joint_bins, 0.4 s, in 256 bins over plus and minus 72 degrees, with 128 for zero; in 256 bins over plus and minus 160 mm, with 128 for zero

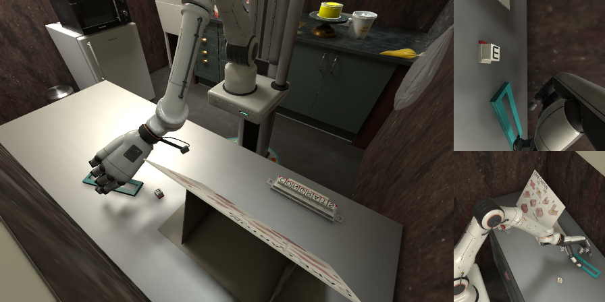R joints -9 31 110 -128 38 69, 752 -39 47, 29 -71 -64, 93 36 2, 44, tips 21 22 176, 21 111 178, 9 62 105, -14 57 94, -30 55 84. Torso joints 512. Base. Camera 869 496 585, -57 -40 -72, -58 81 1

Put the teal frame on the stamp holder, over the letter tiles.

128 129 128 126 128 129 82 128 128 128 128 128 128 128 128 128 128 128 128 128 128 128 128 128 128 128
